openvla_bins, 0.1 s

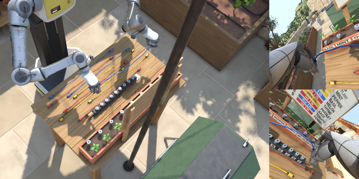R -244 11 1699, -7 68 73, 70 56 -45, 0, tips 18 41 122, 20 65 124, 7 48 67, -11 46 60. L 123 -299 1906, 8 40 91, -94 -28 20, 0, tips 18 -40 122, 21 -63 124, 7 -49 67, -11 -47 60. Base. Camera 1708, 11 -46 -88

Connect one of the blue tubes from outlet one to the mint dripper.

138 126 126 135 139 130 0 128 128 128 128 128 128 128 128 128 128 128 128 140 130 121 116 120 123 0 128 128 128 128 128 128 128 128 128 128 128 128 128 128 128
